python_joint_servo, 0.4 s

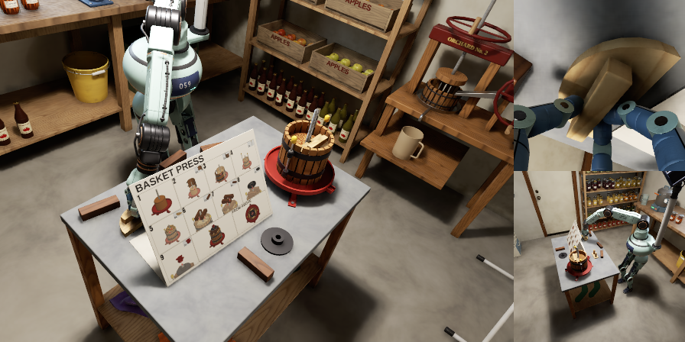R joints 41 73 55 -16 34 -31, 491 -522 778, 6 -33 -94, 100 5 4, 13, tips 0 -25 146, 8 6 144, -5 7 145. Torso joints 314. Base. Camera 1146 -897 1634, -42 62 -66, 74 66 15
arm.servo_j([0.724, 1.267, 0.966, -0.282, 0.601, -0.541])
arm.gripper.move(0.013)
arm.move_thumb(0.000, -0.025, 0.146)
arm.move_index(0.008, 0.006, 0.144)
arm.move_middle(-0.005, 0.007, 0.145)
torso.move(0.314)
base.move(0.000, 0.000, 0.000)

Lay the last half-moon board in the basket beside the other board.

arm.servo_j([0.721, 1.189, 1.031, -0.278, 0.614, -0.543])
arm.gripper.move(0.000)
arm.move_thumb(0.000, -0.014, 0.142)
arm.move_index(0.005, 0.000, 0.141)
arm.move_middle(0.000, -0.005, 0.139)
